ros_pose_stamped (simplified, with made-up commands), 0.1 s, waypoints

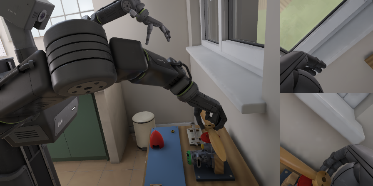R 591 -87 147, 2 0 -100, 98 -19 2, 26, tips 13 19 104, 20 58 106, 5 58 105, -9 36 47, -19 35 42. L 480 306 386, 0 0 -100, -100 0 0, 81, tips 13 10 103, 18 -89 104, 3 -90 105, -11 -90 102, -24 -88 86. Base. Camera 450 -599 448, -9 94 -31, 99 5 -15
right_pose: {position: {x: 0.5907, y: -0.0865, z: 0.1474}, orientation: {x: 0.773, y: 0.635, z: 0.011, w: 0.006}}
right_gripper: {position: 0.0261}
right_thumb: {thumb_x: 0.0127, thumb_y: 0.0194, thumb_z: 0.1044}
right_index: {index_x: 0.0202, index_y: 0.0582, index_z: 0.1056}
right_middle: {middle_x: 0.0049, middle_y: 0.0581, middle_z: 0.1048}
right_ring: {ring_x: -0.0089, ring_y: 0.0359, ring_z: 0.0467}
right_little: {little_x: -0.0185, little_y: 0.0354, little_z: 0.0423}
left_pose: {position: {x: 0.4803, y: 0.3058, z: 0.3863}, orientation: {x: 0.707, y: -0.707, z: 0.000, w: 0.001}}
left_gripper: {position: 0.0806}
left_thumb: {thumb_x: 0.0126, thumb_y: 0.0103, thumb_z: 0.1033}
left_index: {index_x: 0.0177, index_y: -0.0890, index_z: 0.1043}
left_middle: {middle_x: 0.0033, middle_y: -0.0895, middle_z: 0.1052}
left_ring: {ring_x: -0.0106, ring_y: -0.0901, ring_z: 0.1021}
left_little: {little_x: -0.0236, little_y: -0.0879, little_z: 0.0857}
base: {forward: 0.0000, left: 0.0000, turn_left: 0.000}

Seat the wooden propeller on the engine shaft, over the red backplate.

right_pose: {position: {x: 0.5907, y: -0.0869, z: 0.1596}, orientation: {x: 0.773, y: 0.635, z: -0.001, w: -0.001}}
right_gripper: {position: 0.0297}
right_thumb: {thumb_x: 0.0127, thumb_y: 0.0174, thumb_z: 0.1044}
right_index: {index_x: 0.0202, index_y: 0.0612, index_z: 0.1056}
right_middle: {middle_x: 0.0049, middle_y: 0.0611, middle_z: 0.1048}
right_ring: {ring_x: -0.0091, ring_y: 0.0361, ring_z: 0.0465}
right_little: {little_x: -0.0182, little_y: 0.0354, little_z: 0.0422}
left_pose: {position: {x: 0.4796, y: 0.3057, z: 0.3867}, orientation: {x: 0.707, y: -0.707, z: 0.000, w: 0.001}}
base: {forward: 0.0000, left: 0.0001, turn_left: 0.000}
